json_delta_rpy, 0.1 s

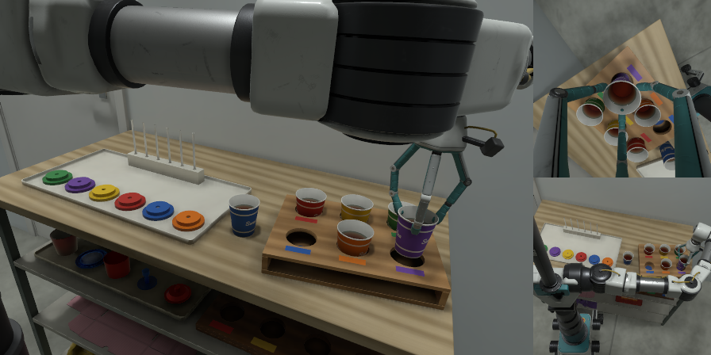R 320 -726 139, 0 0 -100, -32 95 0, 60, tips 0 -37 199, 31 18 199, -32 18 199. Base. Camera -289 -568 478, 88 19 -43, 23 -97 5

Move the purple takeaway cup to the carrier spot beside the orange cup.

{"arm": {"position": {"x": 0.0, "y": 0.1, "z": -7.0}, "grip": 0.26}}
